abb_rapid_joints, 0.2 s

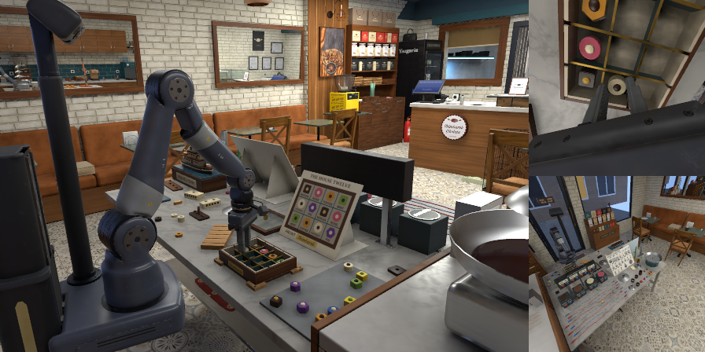R joints -16 29 109 0 43 64, 401 99 43, 0 0 -100, -74 -67 0, 29. Torso joints 445. Base. Camera 19 -913 561, 40 88 -26, 91 -42 -3
MoveAbsJ [-16.2,28.8,108.6,0.0,42.5,64.1], vmax, fine, tool0;
g_MoveTo 28.5;
Set_torso [445.0];
Set_base [0.0,0.0,0.0];

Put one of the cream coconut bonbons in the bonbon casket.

MoveAbsJ [-16.1,28.7,108.5,0.0,42.7,64.0], vmax, fine, tool0;
g_MoveTo 30.1;
Set_base [0.1,-0.2,0.0];
